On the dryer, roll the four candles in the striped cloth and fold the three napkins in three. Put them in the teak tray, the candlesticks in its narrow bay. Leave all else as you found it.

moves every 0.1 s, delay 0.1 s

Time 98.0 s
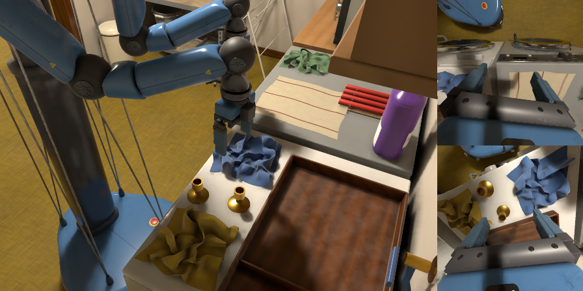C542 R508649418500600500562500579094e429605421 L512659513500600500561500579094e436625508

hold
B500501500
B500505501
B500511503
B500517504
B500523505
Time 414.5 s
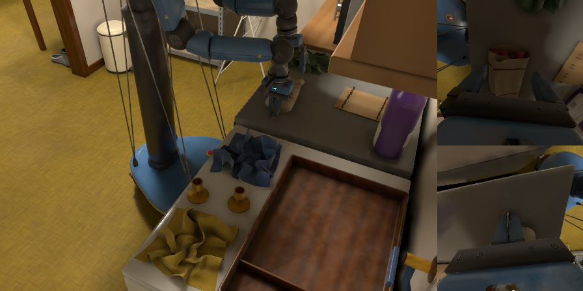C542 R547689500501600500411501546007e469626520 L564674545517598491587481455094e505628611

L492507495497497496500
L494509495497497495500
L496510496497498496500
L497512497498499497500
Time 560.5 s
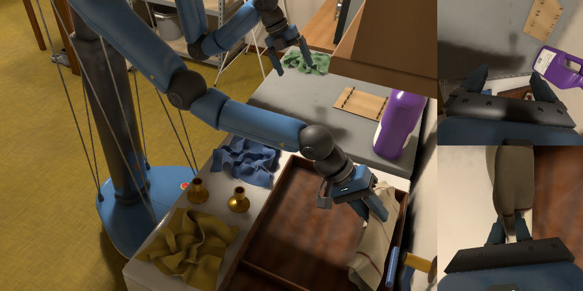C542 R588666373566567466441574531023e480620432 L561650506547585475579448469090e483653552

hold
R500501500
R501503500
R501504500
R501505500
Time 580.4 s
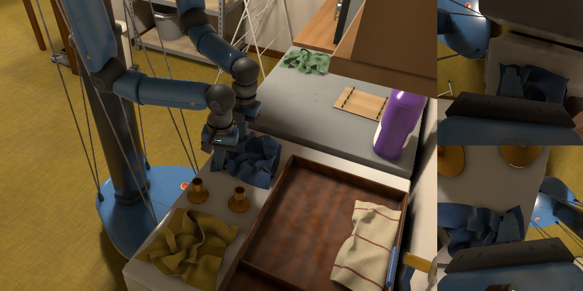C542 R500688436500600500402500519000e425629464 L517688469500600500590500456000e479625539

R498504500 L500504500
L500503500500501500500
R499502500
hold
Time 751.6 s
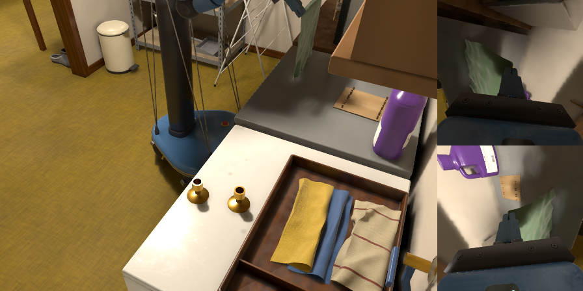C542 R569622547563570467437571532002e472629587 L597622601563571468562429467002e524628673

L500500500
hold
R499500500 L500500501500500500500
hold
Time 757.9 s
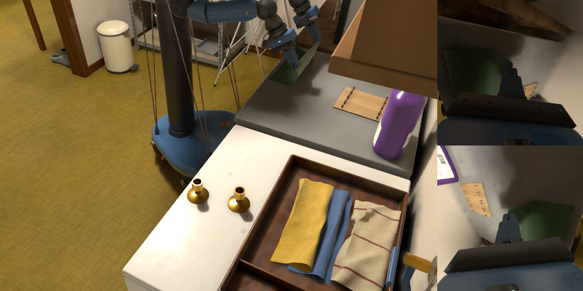C542 R571671547552580472429559537002e465629589 L602670599553580472571441463002e522629678

R493504504499500497500 L494504504499500497500
R491504505498500497500 L492504505498500497500
R489504506498500497500 L490504507498500497500
R489504507498500497500 L490504507498500497500
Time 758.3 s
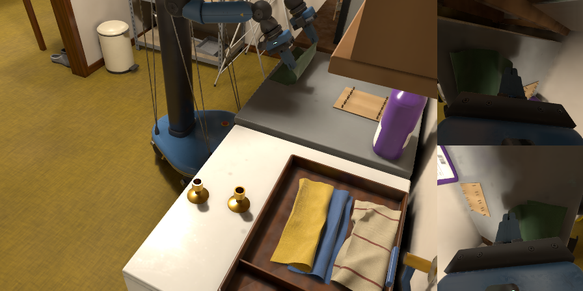C542 R568672548555578471431563536002e461629591 L599672600555578471569437464002e520629681

R489505507498500497500 L489505507499500497500
R490505506498500497500 L490505507499499497500
R490505505499500497500 L490506506498499497500
R490505506499500497500 L490507506498500497500
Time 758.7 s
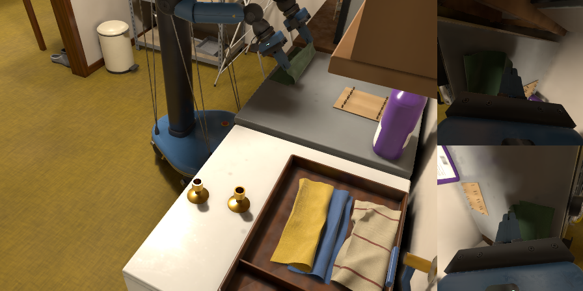C542 R564675551559575469434567534002e453628593 L595674603559575469566433466002e515629687

R490506506498500497500 L490506506499500497500
R490507506498500497500 L490507506499500497500
R490508505498500497500 L491508506499500496500
R491507505498500497500 L491508506498500497500
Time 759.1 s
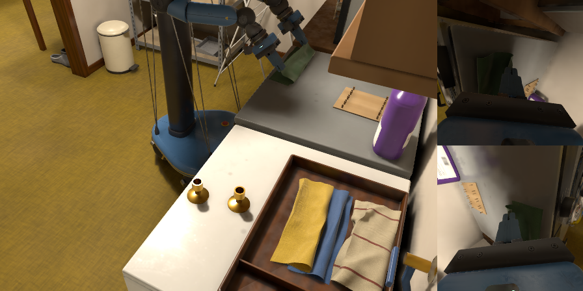C542 R559678554562571467437570533002e447626595 L590677606562571467563430467002e512629692

R491508505499500497500 L491507505498500498500
R491508505499500498500 L492508505499500498500
R491508505499500499500 L492509506500500498500
R492508505500500499500 L492509505
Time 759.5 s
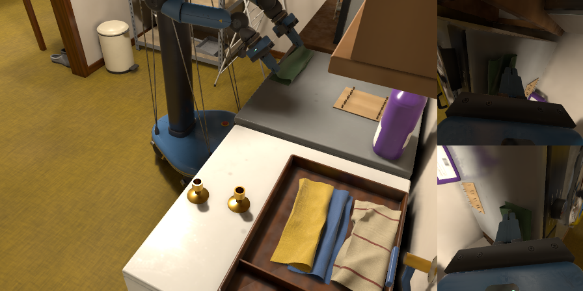C542 R555681556565568466439573531002e442625595 L587681608565568466560427469002e510628697

R492508504500500499500 L493508504
R493507503 L494507504500500499500
R495505502 L496505503
R497504502 L498503502
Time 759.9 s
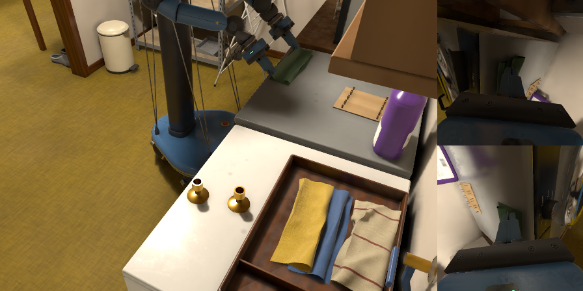C542 R553684558566567466440574531002e439624595 L584684610566567466559426469002e509628699

L499502501
hold
hold
R500498499500500501524 L500498500500500502524
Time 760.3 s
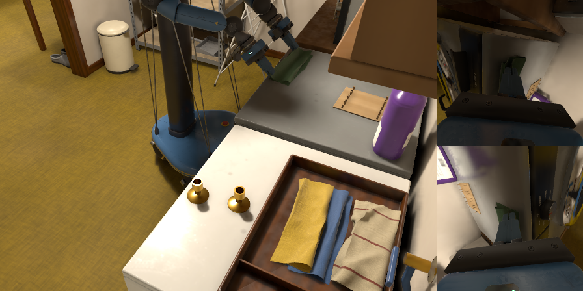C542 R552685559566567466440574531002e438624595 L583685610566567466559426469002e509627700

R500496499501500503500 L500495500501500503500
R499495500502500504500 L500494501502499504500
R499495500502500504500 L500495501502500504500
L500497500
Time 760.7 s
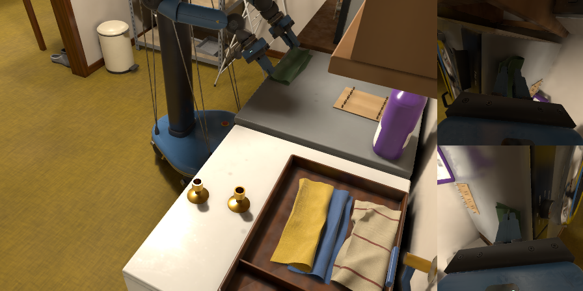C542 R551684558563571468437571532007e439624595 L583683610563571467563429468023e509628699

hold
hold
hold
R499498501501500502500 L499498500501499502500
R498497502502500504500 L498497501503500504500
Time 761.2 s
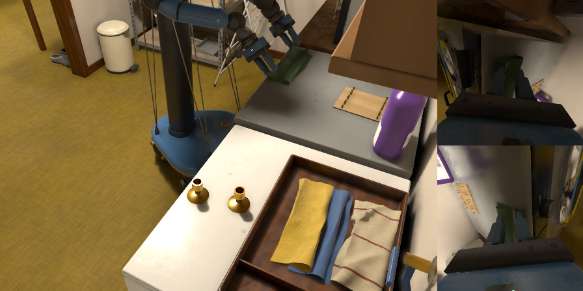C542 R552683558562572468436570533026e439624596 L583683610562572467564430467026e509628699

R497495502503500506500 L496495502504500506500
R497493502504500508500 L496494502504500508500
R496493501504500509500 L496493502504500508500
R496493501504500508500 L497492502504500508500
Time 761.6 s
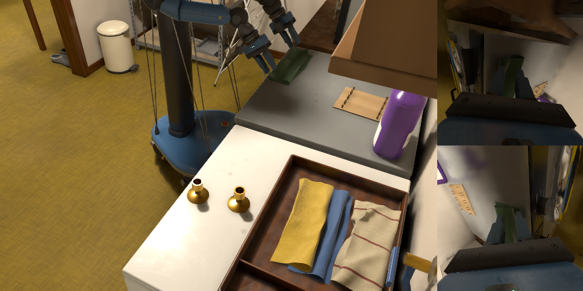C542 R550681559555578471430562536026e441625595 L582681611555578471569438464026e510628697

R497493502504501507500 L497493502503500507500
R498493502503500506500 L497494501503500506500
R498495501502500504500 L498495501502500504500
R499497500502500503500 L499496500501500503500
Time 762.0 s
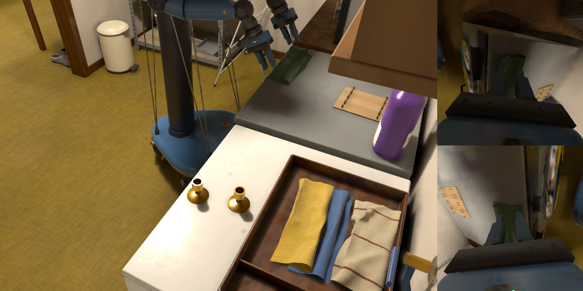C542 R549678560547585476424553539026e444626595 L580678612546585476575448461026e511628694

hold
hold
hold
R501502502500500500540 L499502500501500500540
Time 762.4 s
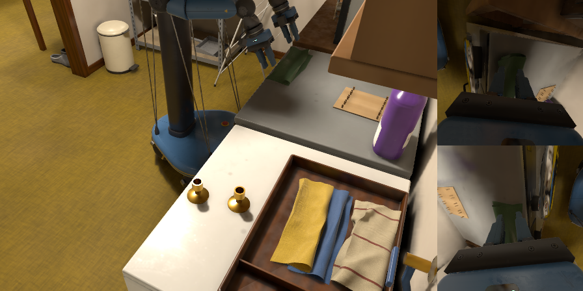C542 R549677560544587477423550540026e446626595 L580677612544587476577450460026e511628693

R501504503500500501540 L498505499501500501540
R502507504501500502540 L498507498501500502540
R503509505502500503540 L498509497502500503540
R503510505502500503540 L498511497502500503537
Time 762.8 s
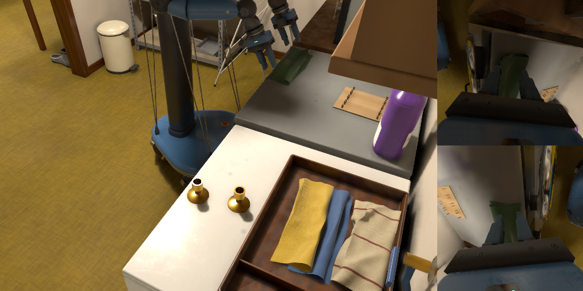C542 R549680561542588478422548540035e447626594 L579679611542588478578452459050e512629693

R502511503502500503537 L499512498501500503500
R501511502501500502500 L499512500501500503500
R500511501 L499511500
R500511500500500501500 L499512500
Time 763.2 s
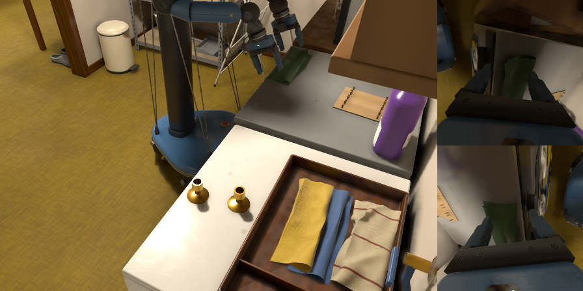C542 R550685563539590480420544541080e450627593 L579685611538590480580457458080e513629690

R500512500 L500512500
R500512500 L500512500
R500511500 L500512500500500501500
R500511500501500501500 L500510500
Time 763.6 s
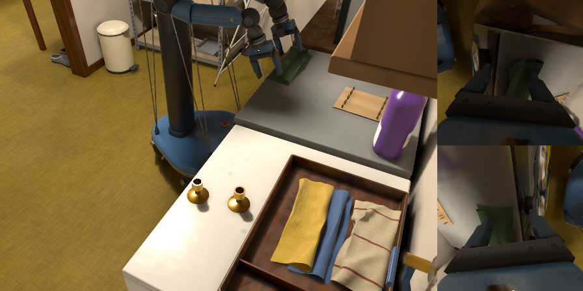C542 R550690563538590480420543541080e450627593 L578690611538590480580457458080e514629690

R500509500 L500509500
R499507500 L500507500501500500500
R499504500 L500504500
R500502500
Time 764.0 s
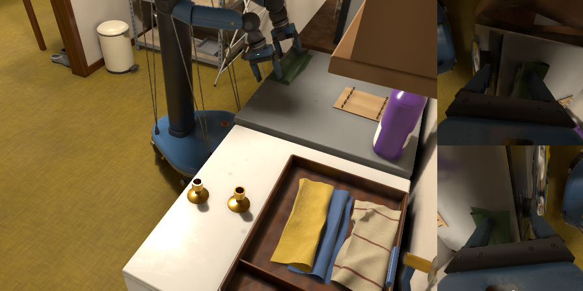C542 R550694563538591481420542542080e452628593 L579694610538591480580457458080e514629689

L499501501
hold
L500501500
hold
R498501501 L498501501
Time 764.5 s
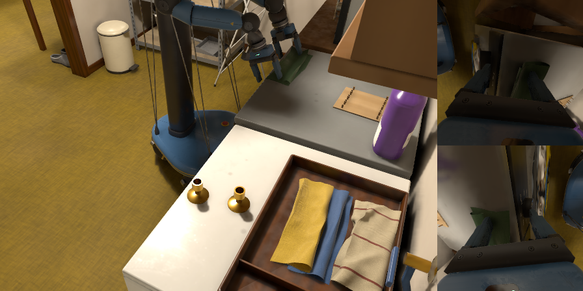C542 R550694563538590480420543542080e452627593 L578694611538590480580457458080e514629689

R496501502 L496501502
R494501503 L494501504
R493501504 L492501505
R492501504 L490501505
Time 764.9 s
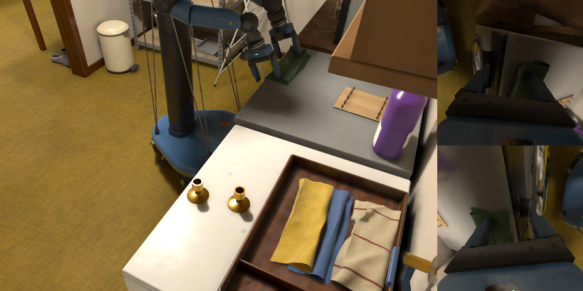C542 R549694563538590480420543542080e450627593 L577694612538590480580457458080e513629690

R492501504 L489501505
R492501504 L490501505500500501500
R492501504 L490501505
R493501504 L491501505
